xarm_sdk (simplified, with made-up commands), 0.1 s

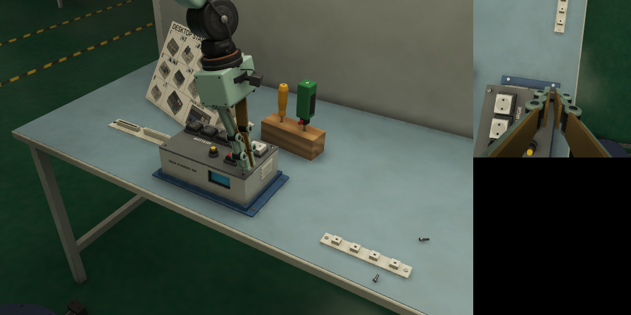R 542 -611 150, 1 -23 -97, -100 -1 0, 8. Base. Camera -196 -1096 759, 68 47 -56, 56 -83 -2
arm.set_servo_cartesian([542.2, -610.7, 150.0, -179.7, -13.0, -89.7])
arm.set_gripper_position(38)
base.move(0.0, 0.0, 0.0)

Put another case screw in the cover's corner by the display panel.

arm.set_servo_cartesian([541.9, -611.0, 149.5, -180.0, -12.7, -89.7])
arm.set_gripper_position(33)
base.move(0.0, 0.1, 0.0)
